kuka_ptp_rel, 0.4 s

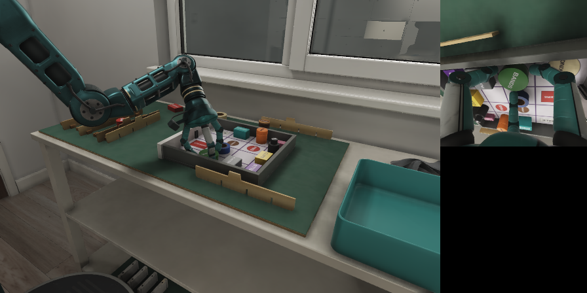R joints 27 23 88 -49 -106 -90, 427 -290 45, 7 -19 -98, 65 75 -10, 64, tips 0 -40 152, 35 20 153, -35 20 153. Torso joints 627. Base. Camera -162 -692 407, 77 47 -43, 53 -85 1

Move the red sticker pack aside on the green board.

PTP_REL {A1 -2.33, A2 3.34, A3 5.85, A4 -2.38, A5 -3.73, A6 -9.22}
GRIP(64.8)
SET_thumb({thumb_x 0.0, thumb_y -1.0, thumb_z 0.0})
